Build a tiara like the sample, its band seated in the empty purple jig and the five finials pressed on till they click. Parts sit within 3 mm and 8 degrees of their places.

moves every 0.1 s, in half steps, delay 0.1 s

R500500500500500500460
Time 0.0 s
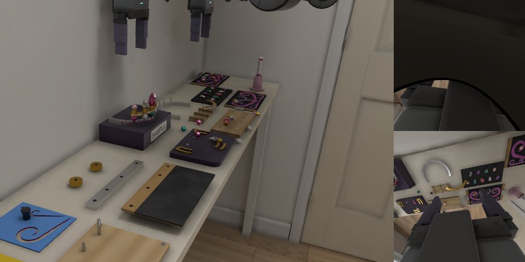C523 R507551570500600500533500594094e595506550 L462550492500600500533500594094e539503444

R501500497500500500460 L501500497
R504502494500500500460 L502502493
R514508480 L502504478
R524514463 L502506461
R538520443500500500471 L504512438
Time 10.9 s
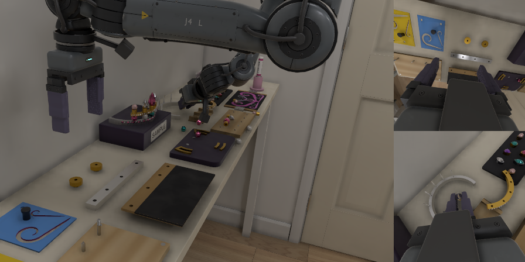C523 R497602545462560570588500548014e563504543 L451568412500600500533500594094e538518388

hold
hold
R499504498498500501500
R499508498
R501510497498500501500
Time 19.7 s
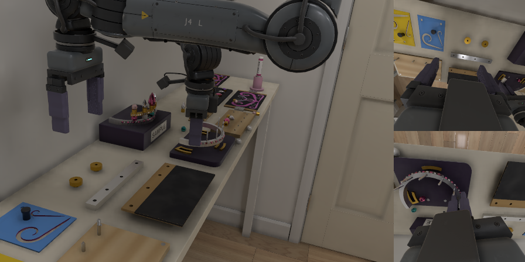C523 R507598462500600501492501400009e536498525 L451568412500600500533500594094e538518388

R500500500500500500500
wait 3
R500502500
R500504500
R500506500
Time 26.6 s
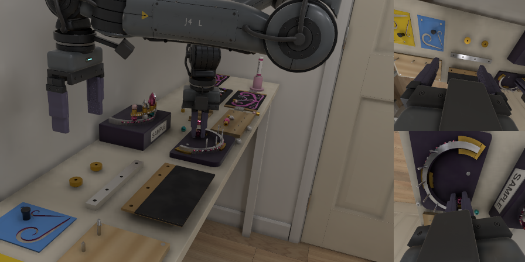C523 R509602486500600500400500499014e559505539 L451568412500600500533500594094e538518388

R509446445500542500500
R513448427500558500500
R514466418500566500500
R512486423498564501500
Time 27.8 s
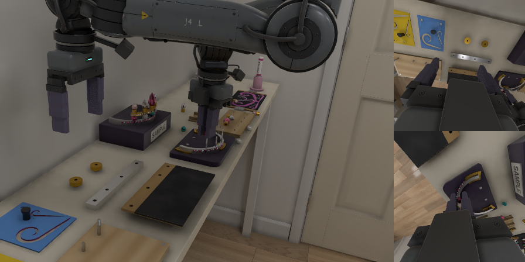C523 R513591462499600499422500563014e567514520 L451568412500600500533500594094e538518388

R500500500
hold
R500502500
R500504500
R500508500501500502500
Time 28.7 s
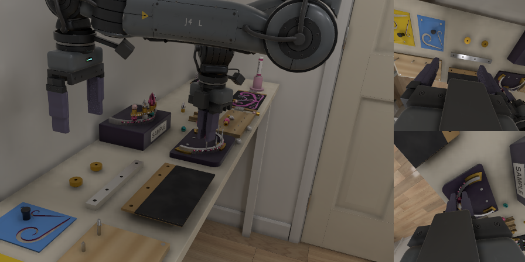C523 R513594462498600499422499563014e566514521 L451568412500600500533500594094e538518388

R500510500
R500510500
R500510500
R500510500
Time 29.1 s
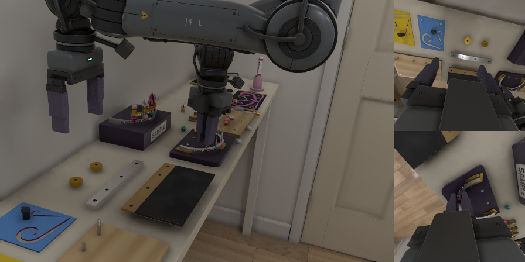C523 R513596462498600499422499563014e565513522 L451568412500600500533500594094e538518388

R500510500
R500510500
R500510500
R500508500
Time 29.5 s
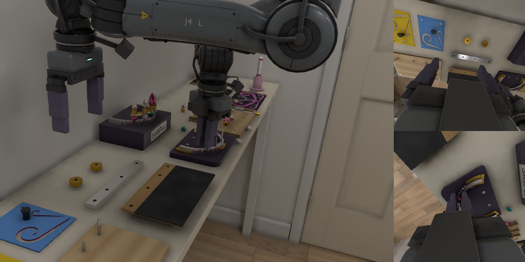C523 R513599462498600499422499563014e565513522 L451568412500600500533500594094e538518388

R500506500
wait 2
R500500500
hold
R500500500500500500510
R500500500500500500507
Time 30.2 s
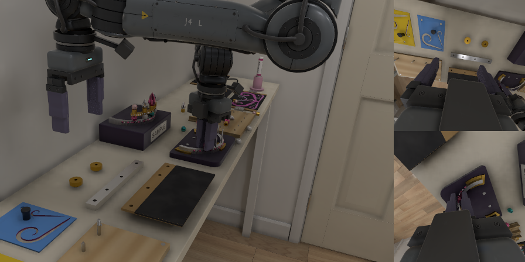C523 R513600462498600498422499563014e564513523 L451568412500600500533500594094e538518388

hold
hold
hold
hold
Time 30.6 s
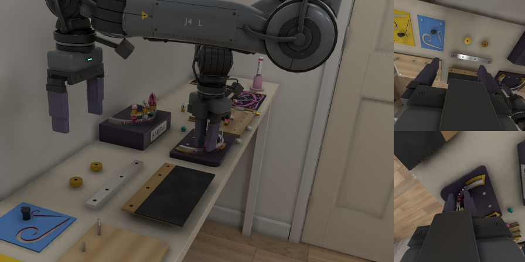C523 R513600462498600498422499563021e564513523 L451568412500600500533500594094e538518388

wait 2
R500494500
R503486503500504500500
R513468512500516500500
R524454523500532500505
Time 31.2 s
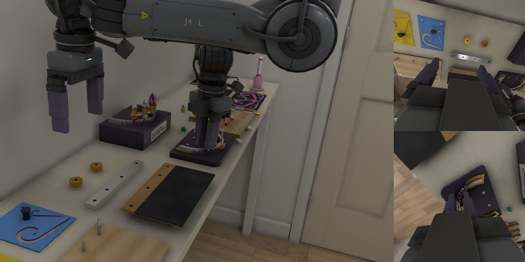C523 R513598462498600498423499564021e565513523 L451568412500600500533500594094e538518388

R540450538499554498500
R555458554501574497500
R568486568501588497500e614496513
R572514573501592497500e599480546
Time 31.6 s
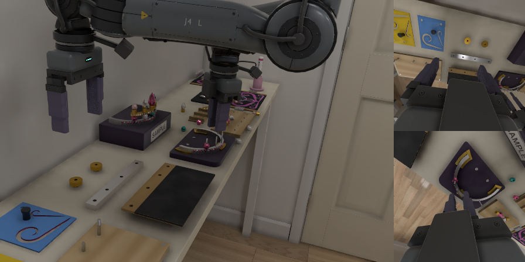C523 R521588470498600499453500588025e584516521 L451568412500600500533500594094e538518388

R567538569501588497500e575470564
R558554557499576498500
R541552540500556500500
R527540526500536500500
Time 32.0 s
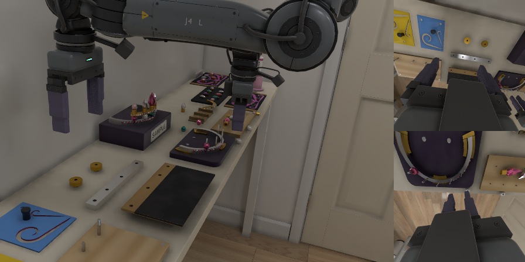C523 R536595484500600500517500599026e601510532 L451568412500600500533500594094e538517388

R511524513500518500500
R505512502
R500504500
hold
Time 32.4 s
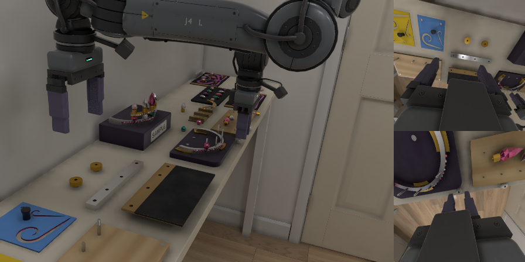C523 R540601488500600500533500594026e603509535 L451568412500600500533500594094e538517388

R500500500
hold
hold
R500502500
R500506500
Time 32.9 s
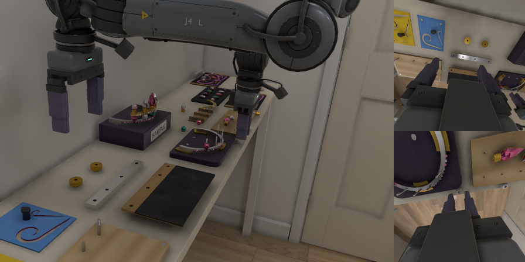C523 R540602488500600500533500594026e603509535 L451568412500600500533500594094e538517388

R499514498
R499522498
R500520500
R500514500
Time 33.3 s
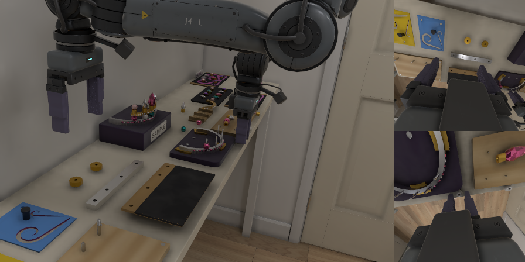C523 R540605488500600500533500594026e602509535 L451568412500600500533500594094e538517388

R500510500
R500506500
hold
hold
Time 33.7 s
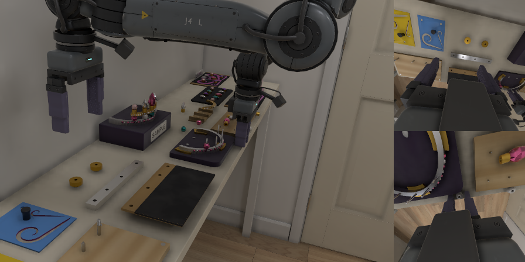C523 R540607488500600500533500594026e601509535 L451568412500600500533500594094e538517388

R500500500500500500474
hold
hold
hold
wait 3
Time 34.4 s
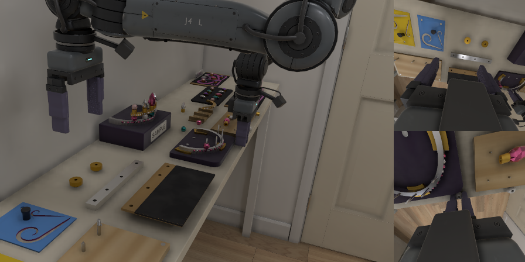C523 R540607488500600500533500594015e601509535 L451568412500600500533500594094e538517388

hold
R500496500
R500488500
R500476500
R497460497
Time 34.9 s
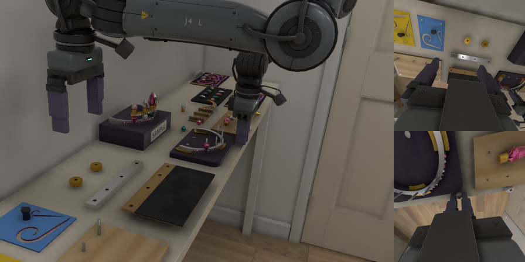C523 R539605488500600500533500594014e601509535 L451568412500600500533500594094e538517388

R487444483500496500500
R475432469500492500500
R460434451500488500500
R449446438500486500500
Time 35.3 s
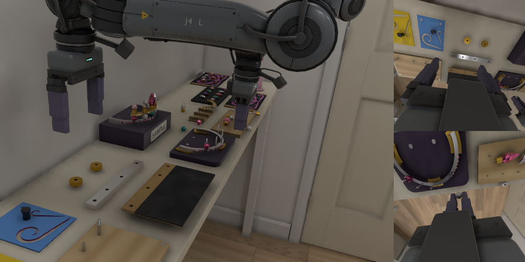C523 R536592483500600500529501596014e605510530 L451568412500600500533500594094e538517388

R444472431500486500500
R448498436502486499500
R461516453500488500500e433512487
R474526471500492500500
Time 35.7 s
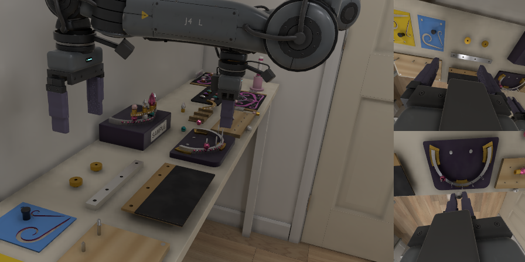C523 R524588469500600500519500598014e596516516 L451568412500600500533500594094e538517388

R489522487
R499512496
hold
hold
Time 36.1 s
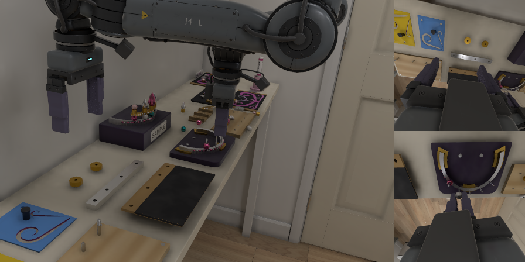C523 R522592466500600500516500599014e588516517 L451568412500600500533500594094e538518388

hold
R499500498
hold
R500502500
R500504500
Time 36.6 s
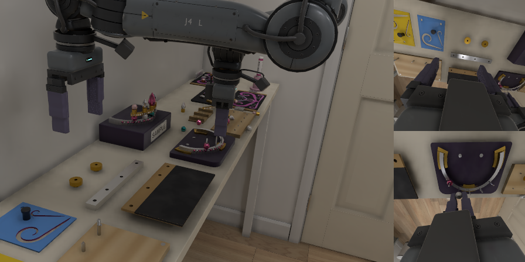C523 R522592466500600500516500599014e588516517 L451568412500600500533500594094e538518388

R500506500
R500510500
R500510500
R500510500
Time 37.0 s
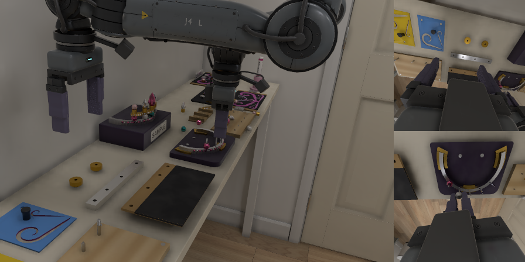C523 R522593466500600500516500599014e587516518 L451568412500600500533500594094e538518388

R500510500
R500510500
R500510500
R500512500
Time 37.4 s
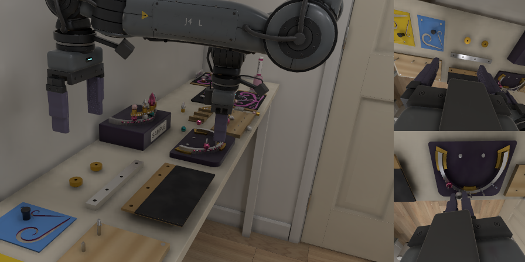C523 R522596466500600500516500599014e586516519 L451568412500600500533500594094e538518388

R500512500498500501500
R500510500
R500510500
R500510500
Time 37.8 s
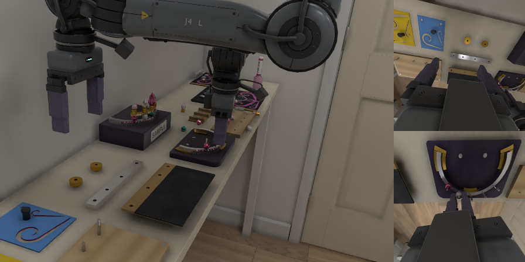C523 R522598466500600499516501599014e585516520 L451568412500600500533500594094e538518388

R500508500
R500506500
hold
hold
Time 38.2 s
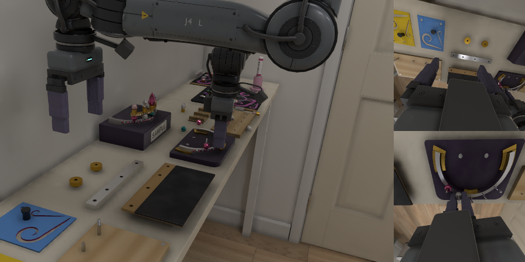C523 R522600466500600499516501599014e584516521 L451568412500600500533500594094e538518388

hold
R500500500500500500510
R500500500500500500507
hold
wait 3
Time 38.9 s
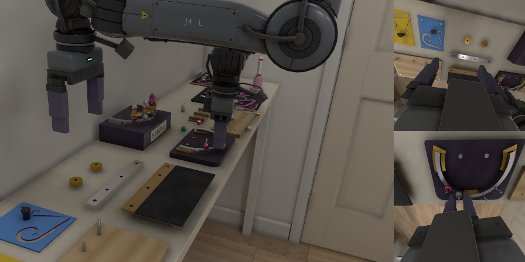C523 R522600466500600499516501599021e583516521 L451568412500600500533500594094e538518388

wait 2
R500494500
R500484500
R499466503
R493450509500502500504
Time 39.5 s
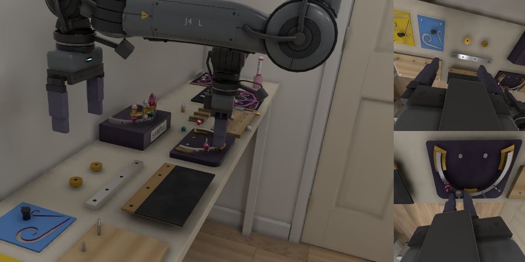C523 R522597466500600499516501599021e584516520 L451568412500600500533500594094e538518388

R483442528500504500500
R470446550502506499500
R457466574502510499500
R446492589502512499500
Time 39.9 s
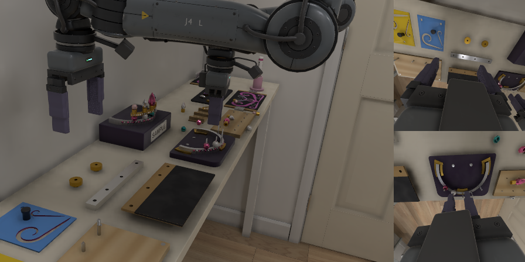C523 R517586474500600499520501598025e591517512 L451568412500600500533500594094e538518388

R442518595502512499500
R441536593500512500500e448496543
R447550586500510500500
R456554570500510500500
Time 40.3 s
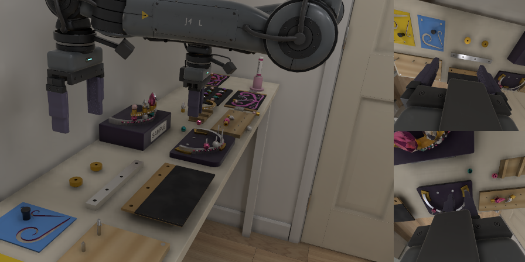C523 R504591495500600499529500596025e585517513 L451568412500600500533500594094e538518388

R471550547
R485540527501504502500
R493524511
R500510504
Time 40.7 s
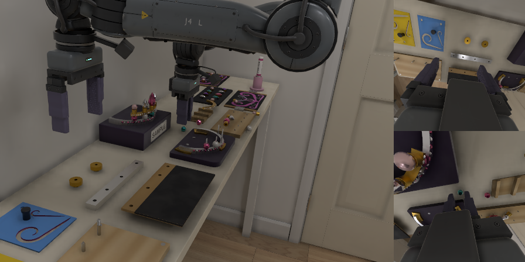C523 R499601504500600500533500594025e576515522 L451568412500600500533500594094e538518388

R500502500
hold
R499500498
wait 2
R500504500
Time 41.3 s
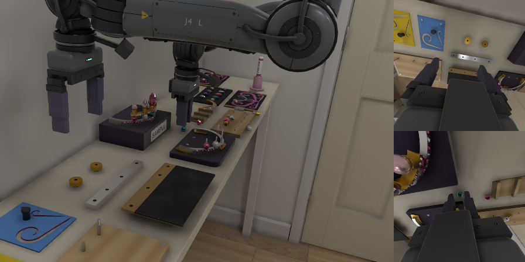C523 R499601504500600500533500594025e576515523 L451568412500600500533500594094e538518388

R502508499
R502514499
R500520500
R500520500
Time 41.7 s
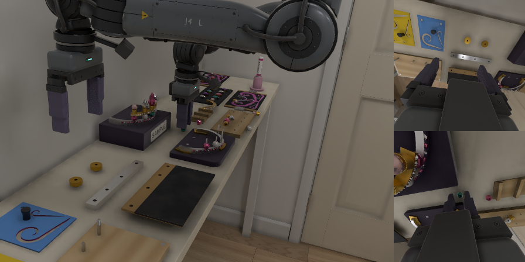C523 R499604504500600500533500594025e576515524 L451568412500600500533500594094e538518388

R500516500
R501510502
R500504500
hold
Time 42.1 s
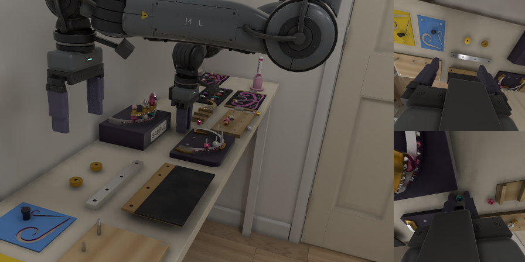C523 R499607504500600500533500594025e574514524 L451568412500600500533500594094e538518388

R500500500500500500475
hold
hold
hold
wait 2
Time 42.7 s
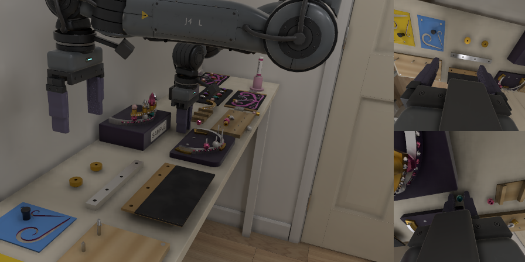C523 R499607504500600500533500594017e574514524 L451568412500600500533500594094e538518388

hold
hold
R501494497
R502486495500496500500
R510468488500488500500
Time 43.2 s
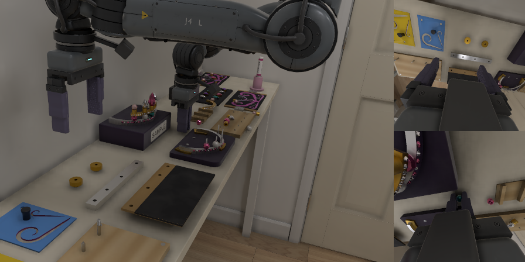C523 R499606504500600500533500594014e575514524 L451568412500600500533500594094e538518388

R519448478500478500500
R533436458500460500500
R548434439500442500500
R561446424502426499500e526504484
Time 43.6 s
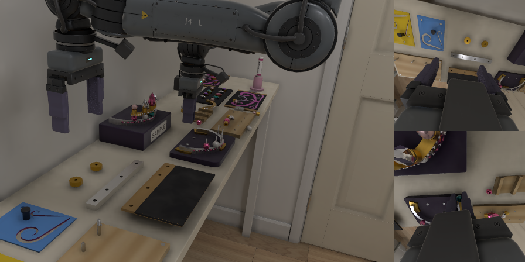C523 R503596499499600500515501599014e580515522 L451568412500600500533500594094e538518388

R566466415502418499500
R565488418500420500500
R561506424500428500500
R545516444500448500500
